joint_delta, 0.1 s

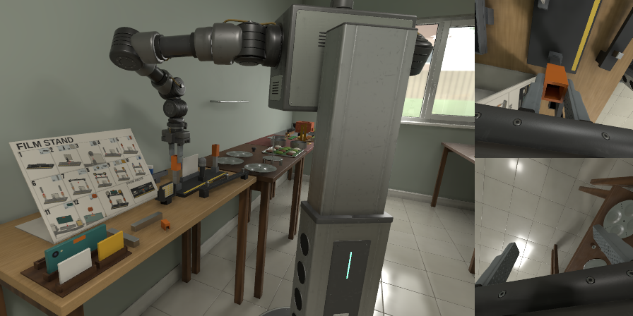R joints 115 30 -116 99 -75 20 157, 543 -250 369, 0 0 -100, 0 100 0, 110. L joints 85 79 -115 116 -63 -14 -89, 334 500 148, 0 0 -100, -55 -84 0, 28. Torso joints 859. Camera -754 397 417, 96 -14 -23, -13 -99 4

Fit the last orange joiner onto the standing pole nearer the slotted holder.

L500498500497497505500513
